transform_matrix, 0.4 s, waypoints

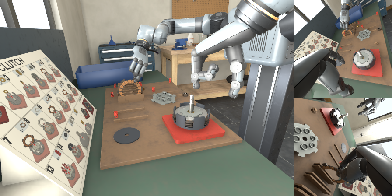R 635 -123 117, 50 -10 -86, 20 98 1, 0, tips 25 40 123, 24 54 124, 6 35 76, -12 33 68. L 586 277 185, 0 0 -100, -44 90 0, 45, tips 17 -4 123, 27 -88 125, 6 -44 75, -13 -40 67. Base. Camera 849 541 310, -35 -86 -38, -92 40 -6
right matrix: -0.841 0.205 0.500 0.635 0.181 0.979 -0.096 -0.123 -0.509 0.010 -0.861 0.117; gripper: 0.000; thumb: 0.025 0.040 0.123; index: 0.024 0.054 0.124; middle: 0.006 0.035 0.076; ring: -0.012 0.033 0.068
left matrix: -0.898 -0.441 0.005 0.586 -0.441 0.898 0.000 0.277 -0.005 -0.002 -1.000 0.185; gripper: 0.045; thumb: 0.017 -0.004 0.123; index: 0.027 -0.088 0.125; middle: 0.006 -0.044 0.075; ring: -0.013 -0.040 0.067
base: 0.000 0.000 0.000

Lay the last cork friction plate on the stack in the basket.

right matrix: -0.841 0.196 0.503 0.619 0.170 0.981 -0.099 -0.119 -0.513 0.002 -0.858 0.147; thumb: 0.026 0.059 0.115; index: 0.023 0.041 0.118; ring: -0.013 0.033 0.068
left matrix: -0.900 -0.436 0.004 0.585 -0.436 0.900 0.005 0.276 -0.006 0.003 -1.000 0.185; thumb: 0.017 -0.004 0.124
base: 0.000 0.000 -0.001
